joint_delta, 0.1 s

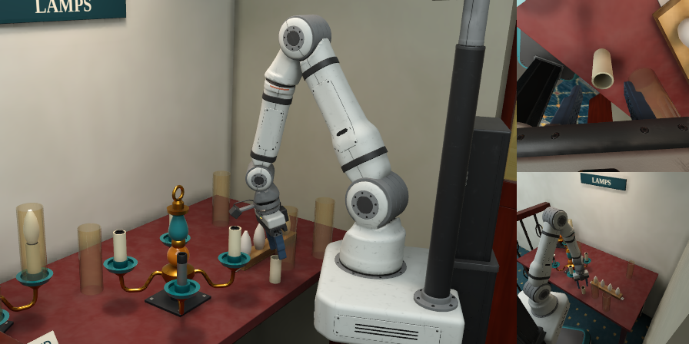R joints 26 27 141 -33 23 155, 302 -173 94, -23 -13 -97, 50 -87 0, 55. Torso joints 517. Camera 92 1384 809, 16 -94 -30, -98 -18 4

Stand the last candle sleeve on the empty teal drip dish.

R499537500449470555500
